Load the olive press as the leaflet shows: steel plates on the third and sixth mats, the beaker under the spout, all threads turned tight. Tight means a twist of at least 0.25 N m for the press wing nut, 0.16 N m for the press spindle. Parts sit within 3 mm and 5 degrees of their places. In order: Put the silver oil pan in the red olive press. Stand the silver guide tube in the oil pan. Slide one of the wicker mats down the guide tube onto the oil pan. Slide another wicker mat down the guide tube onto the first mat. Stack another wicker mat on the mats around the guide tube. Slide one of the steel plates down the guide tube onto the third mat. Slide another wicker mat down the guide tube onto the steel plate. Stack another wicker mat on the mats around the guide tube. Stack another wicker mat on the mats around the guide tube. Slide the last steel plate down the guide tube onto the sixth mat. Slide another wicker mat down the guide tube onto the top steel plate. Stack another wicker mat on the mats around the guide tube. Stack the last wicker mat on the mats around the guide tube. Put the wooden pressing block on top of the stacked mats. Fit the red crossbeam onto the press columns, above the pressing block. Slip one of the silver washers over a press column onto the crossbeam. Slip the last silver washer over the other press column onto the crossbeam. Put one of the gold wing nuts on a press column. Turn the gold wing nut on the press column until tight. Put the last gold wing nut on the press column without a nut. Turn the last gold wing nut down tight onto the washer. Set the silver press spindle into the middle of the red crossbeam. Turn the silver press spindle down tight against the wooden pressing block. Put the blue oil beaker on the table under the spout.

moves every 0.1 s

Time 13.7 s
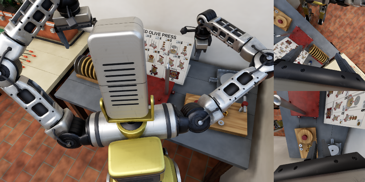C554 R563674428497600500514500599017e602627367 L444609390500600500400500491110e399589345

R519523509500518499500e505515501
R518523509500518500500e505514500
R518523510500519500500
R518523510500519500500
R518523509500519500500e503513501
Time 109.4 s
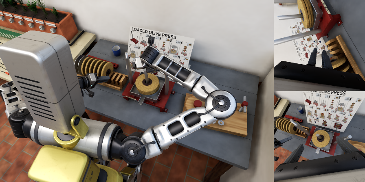C554 R501665411494582557599500510110e555628329 L438709434572547551439578514018e331671388

L456498520505503518500
L456499521505503518496
L455499521505503517500
L456499521504503517500e489476490
L456500521504503517500e492481492
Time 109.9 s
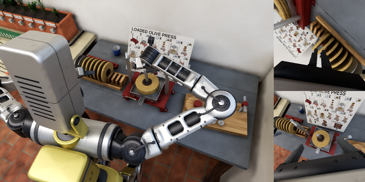C554 R501665411494582557599500510110e555628329 L416708445559561553421556524014e323655382

Re500500500 L457500522505504518500e494487492
L457501523505504518500e496490493
L458501524505504517500
L457502525504504517500
L458502525504504517500
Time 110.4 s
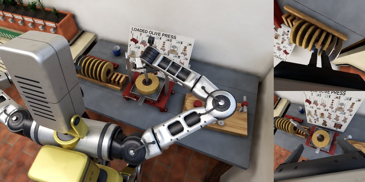C554 R501665411494582557599500510110e555628329 L393708458541572555410525534014e321650379

L461501524505504516500
L464501521504503515500
L473501516503502512500
L483501511502502507500
L492500506501501503500
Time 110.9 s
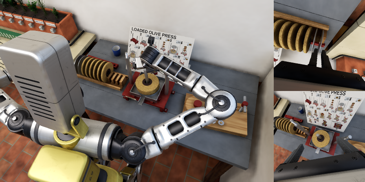C554 R501665411494582557599500510110e555628329 L376709469527576559409501541014e321650380

hold
L500500500
hold
hold
L502507506500500501500
L504513513
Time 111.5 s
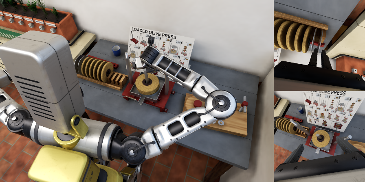C554 R501665411494582557599500510110e555628329 L376709470526576559409500541014e322650381

L506517515
L506517514e512502514
L505516512e513501515
L504513511
L502508506
